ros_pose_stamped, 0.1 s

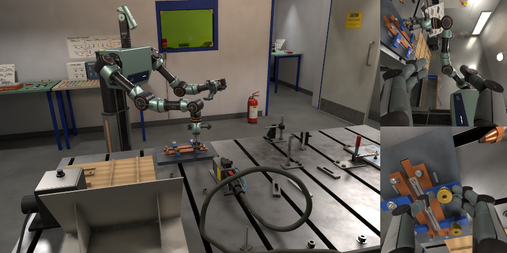R 645 -199 68, 0 0 -100, 42 -91 0, 33, tips 0 -26 146, 12 24 147, -12 24 146. L 546 144 295, -6 -100 -4, -7 -3 100, 64, tips 0 41 146, 12 -40 147, -12 -40 147. Base. Camera 1295 -1477 707, -45 83 -34, 89 46 -4
right_pose: {position: {x: 0.6451, y: -0.1991, z: 0.0683}, orientation: {x: -0.976, y: -0.217, z: -0.001, w: 0.000}}
right_gripper: {position: 0.0329}
right_thumb: {thumb_x: 0.0000, thumb_y: -0.0256, thumb_z: 0.1455}
right_index: {index_x: 0.0115, index_y: 0.0245, index_z: 0.1466}
right_middle: {middle_x: -0.0115, middle_y: 0.0243, middle_z: 0.1463}
left_pose: {position: {x: 0.5460, y: 0.1442, z: 0.2949}, orientation: {x: 0.719, y: -0.048, z: 0.002, w: 0.693}}
left_gripper: {position: 0.0641}
left_thumb: {thumb_x: 0.0000, thumb_y: 0.0412, thumb_z: 0.1457}
left_index: {index_x: 0.0115, index_y: -0.0399, index_z: 0.1466}
left_middle: {middle_x: -0.0115, middle_y: -0.0399, middle_z: 0.1466}
base: {forward: 0.0000, left: 0.0000, turn_left: 0.000}

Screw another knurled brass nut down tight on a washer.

right_pose: {position: {x: 0.6447, y: -0.1993, z: 0.0681}, orientation: {x: -0.889, y: -0.457, z: 0.000, w: 0.001}}
right_gripper: {position: 0.0332}
right_thumb: {thumb_x: 0.0000, thumb_y: -0.0254, thumb_z: 0.1455}
right_index: {index_x: 0.0115, index_y: 0.0240, index_z: 0.1461}
right_middle: {middle_x: -0.0115, middle_y: 0.0246, middle_z: 0.1463}
left_pose: {position: {x: 0.5459, y: 0.1442, z: 0.2950}, orientation: {x: 0.720, y: -0.048, z: 0.003, w: 0.693}}
left_gripper: {position: 0.0639}
left_thumb: {thumb_x: 0.0000, thumb_y: 0.0407, thumb_z: 0.1453}
left_index: {index_x: 0.0115, index_y: -0.0397, index_z: 0.1468}
left_middle: {middle_x: -0.0115, middle_y: -0.0397, middle_z: 0.1468}
base: {forward: 0.0000, left: -0.0001, turn_left: 0.000}
